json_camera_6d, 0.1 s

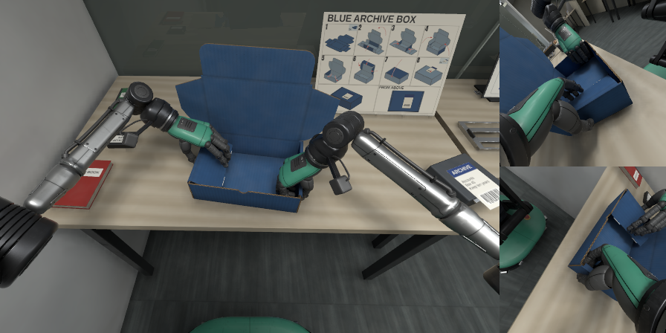R 125 75 581, 30 60 74, -95 12 29, 6, tips 15 45 123, 20 65 124, 5 66 124, -13 64 121, -28 66 109. L -114 -13 627, 17 63 76, -97 -1 23, 66, tips 15 -16 125, 21 -99 126, 4 -96 125, -12 -92 122, -27 -76 109. Base. Head 0 45. Camera 1293, 0 -62 -79
{"right": {"position": [0.125, 0.075, 0.581], "rotation": [-0.092, 0.788, -0.609, -0.949, 0.116, 0.293], "gripper": 0.006, "thumb": [0.015, 0.045, 0.123], "index": [0.020, 0.065, 0.124], "middle": [0.005, 0.066, 0.124], "ring": [-0.013, 0.064, 0.121], "little": [-0.028, 0.066, 0.109]}, "left": {"position": [-0.114, -0.013, 0.627], "rotation": [-0.147, 0.776, -0.613, -0.974, -0.006, 0.227], "gripper": 0.066, "thumb": [0.015, -0.016, 0.125], "index": [0.021, -0.099, 0.126], "middle": [0.004, -0.096, 0.125], "ring": [-0.012, -0.092, 0.122], "little": [-0.027, -0.076, 0.109]}, "base": [0.000, 0.000, 0.000], "head": [0.000, 0.784]}

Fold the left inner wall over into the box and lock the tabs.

{"right": {"position": [0.124, 0.076, 0.582], "rotation": [-0.090, 0.787, -0.610, -0.949, 0.118, 0.293], "gripper": 0.000, "thumb": [0.016, 0.066, 0.112], "index": [0.020, 0.053, 0.120], "middle": [0.005, 0.065, 0.123], "ring": [-0.012, 0.062, 0.120], "little": [-0.028, 0.066, 0.109]}, "left": {"position": [-0.118, -0.009, 0.633], "rotation": [-0.147, 0.773, -0.617, -0.985, -0.060, 0.159], "gripper": 0.065, "thumb": [0.015, -0.018, 0.125], "index": [0.021, -0.098, 0.126], "middle": [0.004, -0.096, 0.125], "ring": [-0.012, -0.092, 0.122], "little": [-0.027, -0.076, 0.109]}, "base": [0.000, 0.000, 0.000], "head": [0.003, 0.783]}
